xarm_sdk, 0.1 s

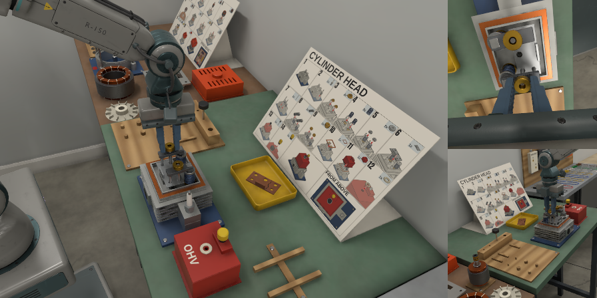R 450 -69 944, 0 0 -100, -96 29 0, 22. Base. Camera 188 -606 1454, 46 59 -66, 81 -58 5
arm.set_servo_cartesian([449.7, -69.4, 944.4, -179.8, 0.0, -106.8])
arm.set_gripper_position(167)
base.move(0.0, 0.0, 0.0)

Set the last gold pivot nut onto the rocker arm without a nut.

arm.set_servo_cartesian([449.8, -69.4, 943.3, -179.8, -0.2, -77.1])
arm.set_gripper_position(283)
base.move(-0.1, 0.0, 0.0)
